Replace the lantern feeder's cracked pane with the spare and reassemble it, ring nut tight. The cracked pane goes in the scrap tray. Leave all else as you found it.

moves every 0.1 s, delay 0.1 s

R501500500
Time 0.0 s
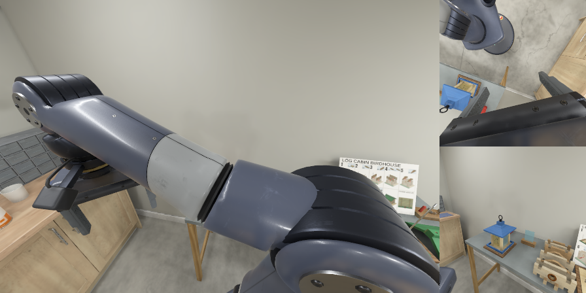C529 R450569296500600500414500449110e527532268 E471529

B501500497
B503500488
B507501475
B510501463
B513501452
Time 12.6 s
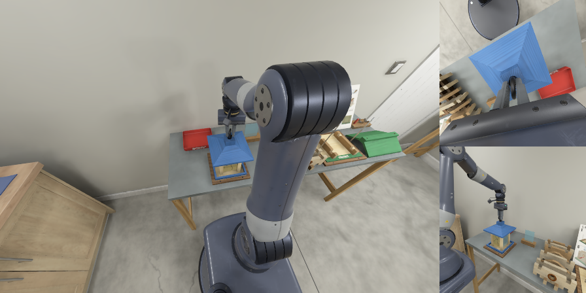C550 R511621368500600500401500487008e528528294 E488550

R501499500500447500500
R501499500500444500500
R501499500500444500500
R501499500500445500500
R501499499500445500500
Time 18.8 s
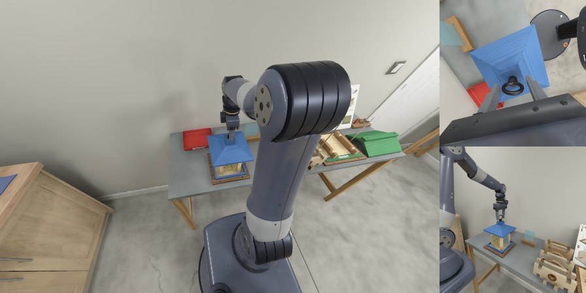C550 R511621368500600500492500400057e528528293 E488550

R501500500500555500500
R500499500500555500460
R500499500500555500460
R501500499500554500460
R501500499500550500460
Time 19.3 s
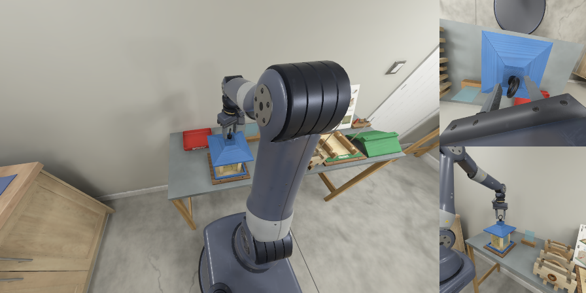C550 R511621369500600500410500456040e528528294 E488550

R501500499500539500464
R500499499500507500500
R500499500500474500500
R501499500500455500500
R501499500500447500500
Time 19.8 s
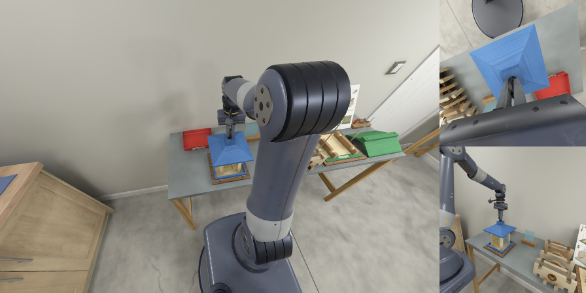C550 R511621369500600499404500471008e528528294 E488550

R501499500500444500500
R501499500500445500500
R501499500500445500500
R501499499500444501500
R501499499500445501500
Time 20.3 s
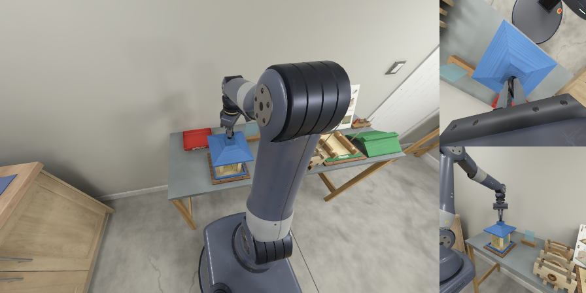C550 R511621369500600500477500403008e528528293 E488550

R501499499500445500500
R501499499500445500500
R501499499500444500500
R501499499500444500500
R501500499499446500500
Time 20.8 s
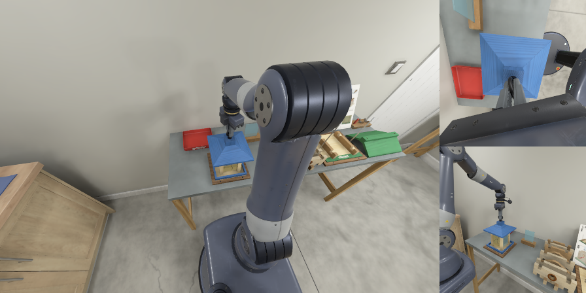C550 R511621369500600500572500431008e528528293 E488550

R501499499499450500500
R501499499499461500540
R501500499499493500540
R501500499499526500540
R501499499500545500540
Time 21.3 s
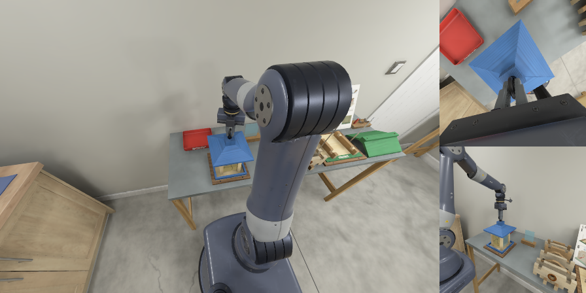C550 R511621369500600500597500477021e528528294 E488550

R501499499500553500532
R500500499500555500500
R500500500500556500500
R500500500500556500500
R501499500500555500500
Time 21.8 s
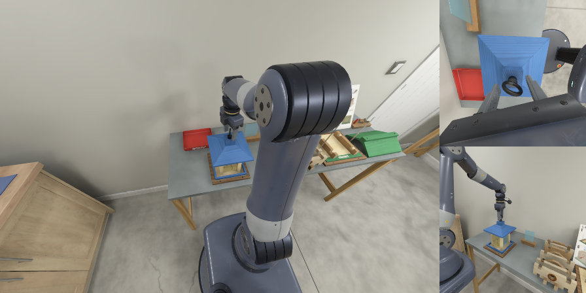C550 R511621369500600500533500406057e528528293 E488550

R501499499500555500500
R501500499500555500500
R500500499500555500500
R500500500500554500460
R501499500500555500460
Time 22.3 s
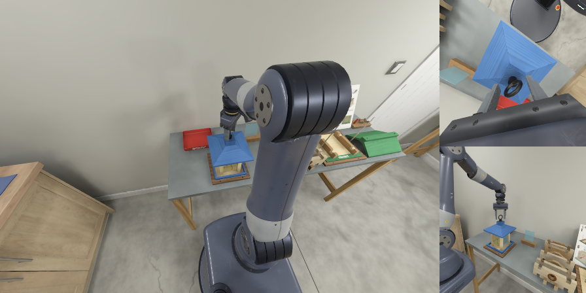C550 R511621368500600500436500424057e528528293 E488550

R501499500500555500460
R501499499500551500460
R500500499500539500463
R500500499500507500500
R501500499500474500500
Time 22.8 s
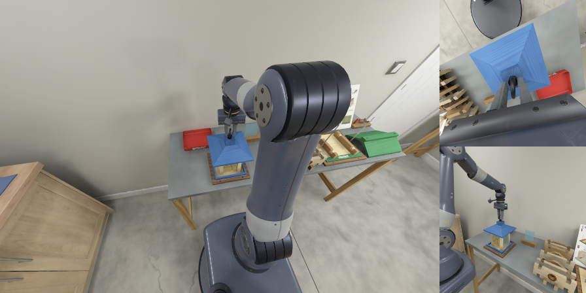C550 R511621369500600500400500497014e528528294 E488550

R501500499500455500500
R501500499500447500500
R501500499500445500500
R501500499500444500500
R501500499500444500500
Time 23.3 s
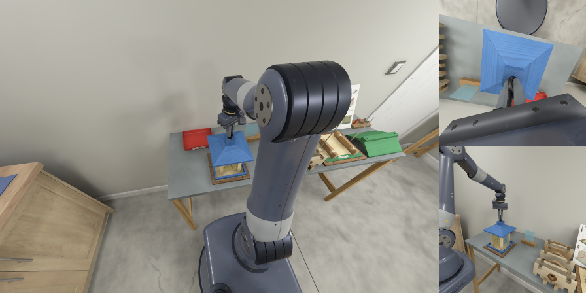C550 R511621369500600500439500421008e528528293 E488550

R501500499500445500500
R501500499500446500500
R501500499500445500500
R501500499500445500500
R501499499500445500500
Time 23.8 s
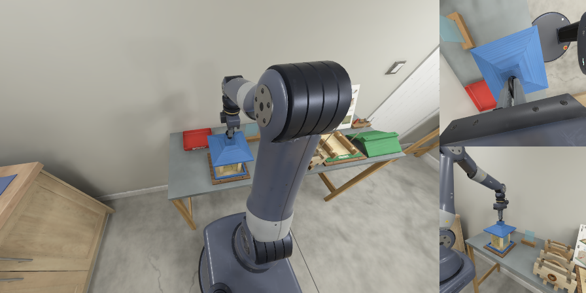C550 R511621369500600500538500408008e528528293 E488550

R501500499500445500500
R501500499500446500500
R501500499500451500500
R501500499500458500500
R501500499500474500500
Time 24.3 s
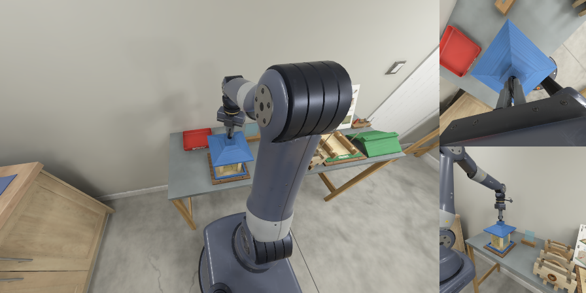C550 R511621369500600500598500480008e528528293 E488550

hold
hold
hold
R501500499500518500540
R501500499500536500540
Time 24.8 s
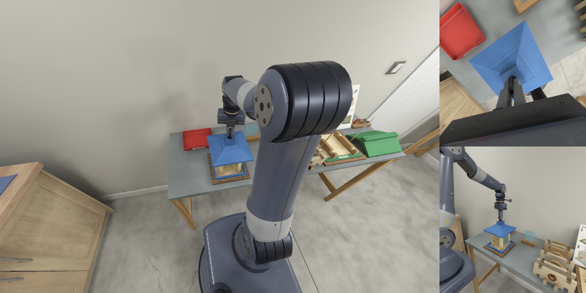C550 R511621369500600500600500491008e528528293 E488550

R501499500500547500540
R500499500500553500539
R500499500500556500500
R500500500500555500500
R501500500500555500500
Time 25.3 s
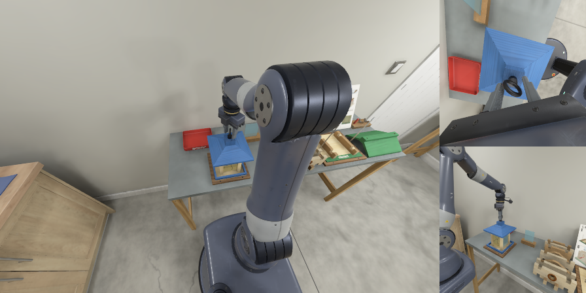C550 R511621369500600500552500415051e528528293 E488550

R501500499500555500500
R501499499500555500500
R500499499500555500500
R500499500500555500500
R501500500500555500460
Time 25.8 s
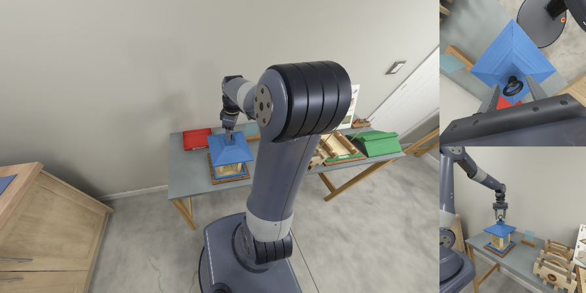C550 R511621369500600500452500412058e528528293 E488550

R501500499500555500460
R501500499500554500460
R500499499500550500460
R500500500500539500465
R501500500500507500500
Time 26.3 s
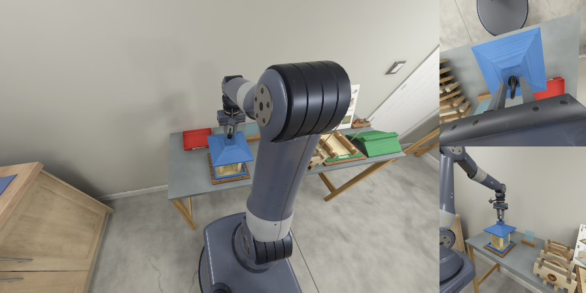C550 R511621369500600499400500491021e528528294 E488550

R501499499500474500500
R501499499500455501500
R501499499500447500500
R501499499500445500500
R501499499500444500500
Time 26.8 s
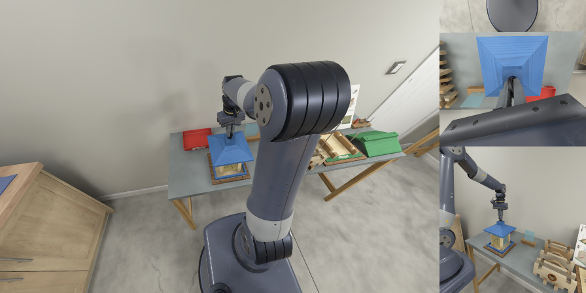C550 R511621369500600500424500435008e528528294 E488550

R501499499500445500500
R501499499500444500500
R501499499500445500500
R501499500500444501500
R501499500500445500500
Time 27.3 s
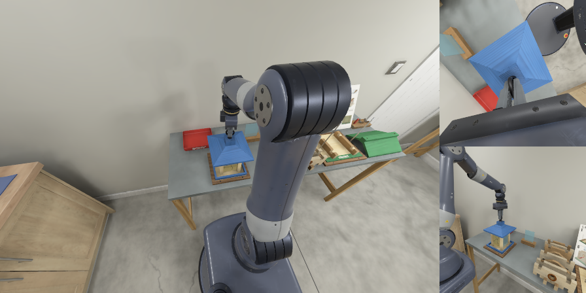C550 R511621369500600500518500402008e528528293 E488550

R501499500500445500500
R501499500500444500500
R501499500500446500500
R501499500499450500500
R501499500499460500540
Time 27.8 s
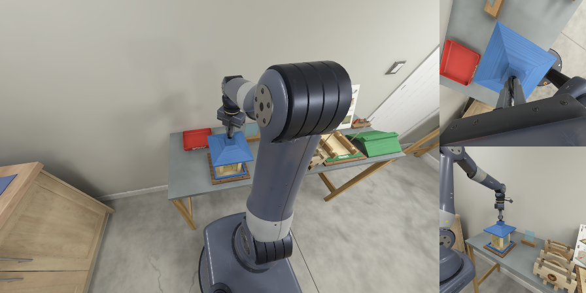C550 R511621369500600500594500465008e528528293 E488550

R501499500500493500540
R501500499500526500540
R501500499500545500537
R500500499500553500500
R500500499500555500500
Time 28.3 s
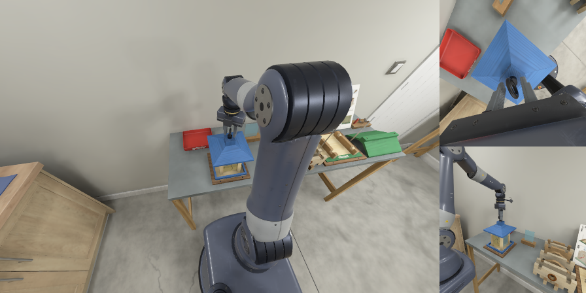C550 R511621369500600500582500443043e528528293 E488550

R500500499500555500500
R501499500500555500500
R501499500500556500500
R501500499500556501500
R501500499500556501500
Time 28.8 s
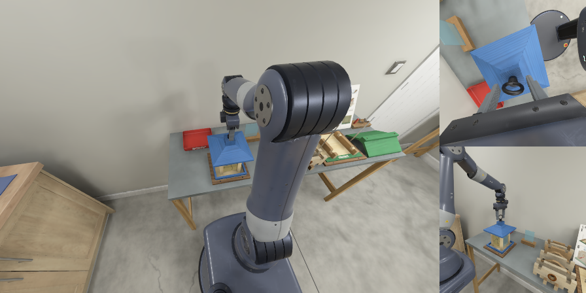C550 R511621369500600500492500400058e528528293 E488550

R501499500500555500500
R500499500500555500460
R500500499500555500460
R500500499500555500460
R501499499500550500460
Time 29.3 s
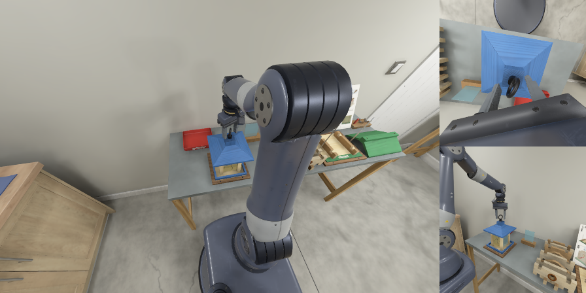C550 R511621369500600500410500456045e528528293 E488550

R501499500500539500460
R501499500500508500500
R500500499500475500500
R500500499500454500500
R501499499500447500500
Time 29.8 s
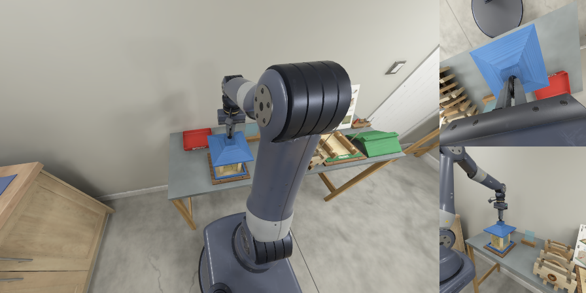C550 R511620369500600500404500471008e528528293 E488550

R501499499500444500500
R501499499500445500500
R501499499500445500500
R501499499500445500500
R501499499500444500500
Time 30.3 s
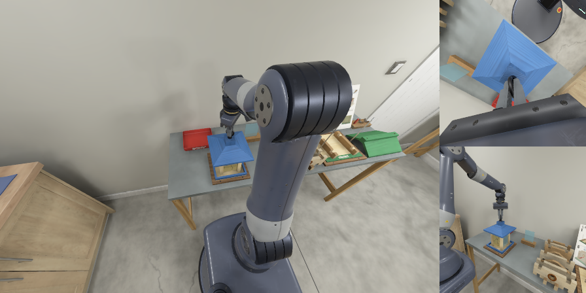C550 R511620369500600500476500403008e528528293 E488550

R501498500500444500500
R501498500500445500500
R501498500500445500500
R501498500500445500500
R501498500500446500500
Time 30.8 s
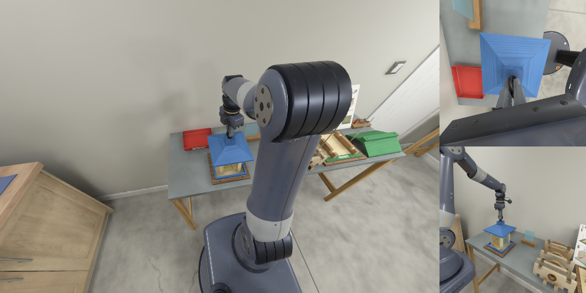C550 R511620369500600500572500431008e528528293 E488550

R501498500500450500500
R501498500500458500500
R501498500500474500500
hold
hold
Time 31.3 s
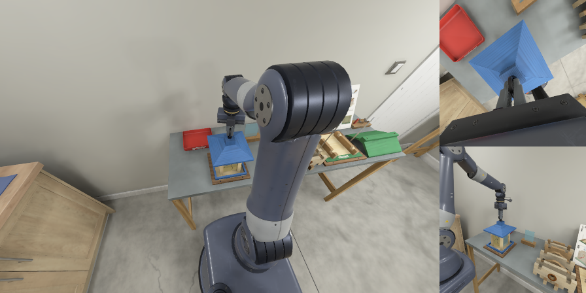C550 R511620369500600500600500495008e528528293 E488550

hold
R501500499
hold
hold
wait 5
R501499500500518500540
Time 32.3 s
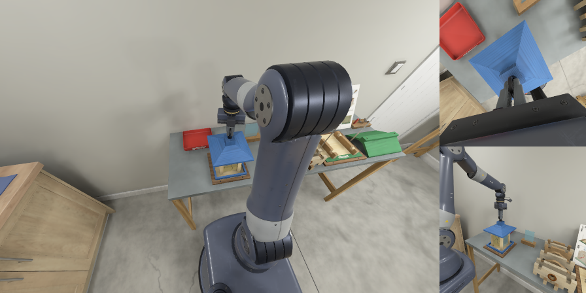C550 R511620369500600500600500495008e528528293 E488550

R501498500500536500540
R501499500500548500540
R501500499500552500540
R501501499500555500532
R500500499500556500500
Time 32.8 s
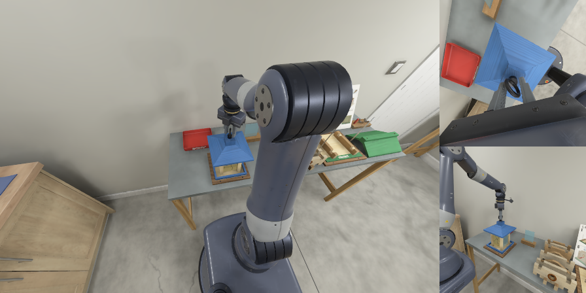C550 R511620369500600500569500427039e528528293 E488550

R500500499500555500500
R500500500500555500500
R501500500500555500500
R501500500500556500500
R501499499500555500500
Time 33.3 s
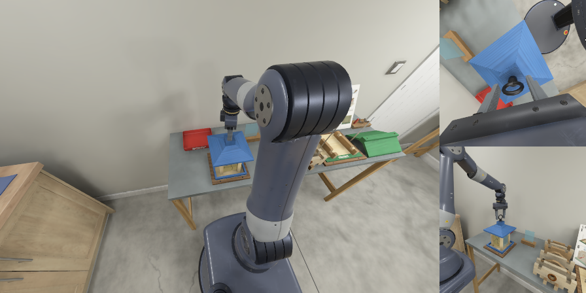C550 R511620369500600500471500404057e528528293 E488550

R500499499500555500460
R500500499500555500460
R501500500500554500460
R501500500500550500460
R501499499500539500467
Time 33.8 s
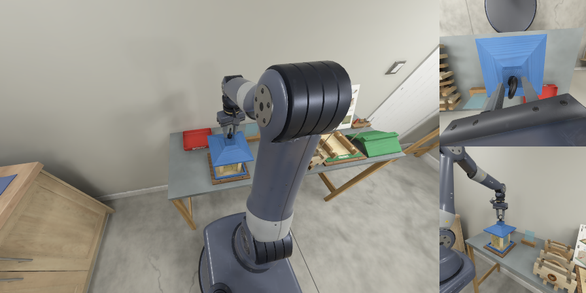C550 R511620369500600500403500475029e528528293 E488550

R500499499500507500500
R500499499500474501500
R501499499500454501500
R501499500500447500500
R501499500500445500500
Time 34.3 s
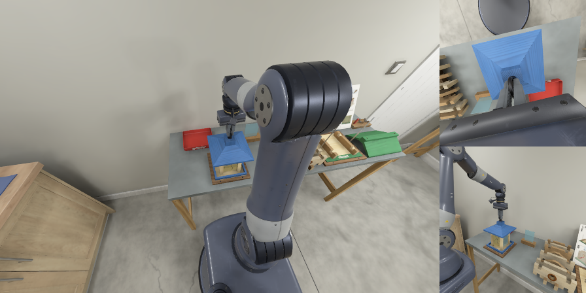C550 R511620369500600500412500452008e528528293 E488550

R501499499500445500500
R501499499500445500500
R501498499500444500500
R501498499500445500500
R501498499500445500500
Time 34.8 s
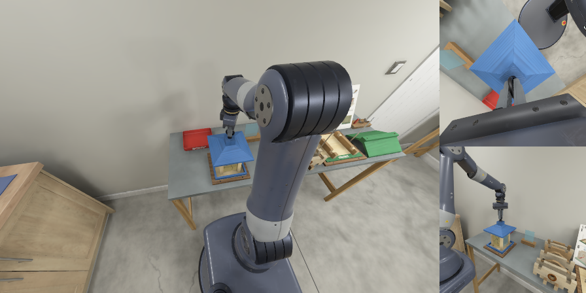C550 R511620369500600500497500400008e528528293 E488550

R501498499500444500500
R501498499500444500500
R500499500500445500500
R501499500500446500500
R501499499500450500500
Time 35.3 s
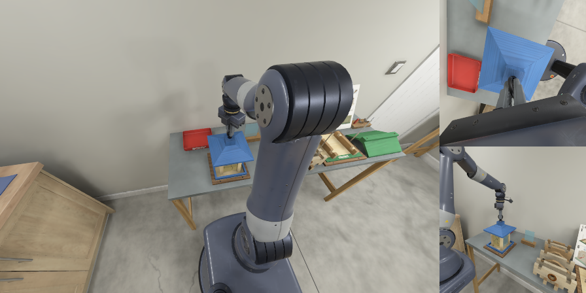C550 R511620369500600500585500447008e528528293 E488550

R501499499500458500500
R500499499500474500500
hold
hold
hold
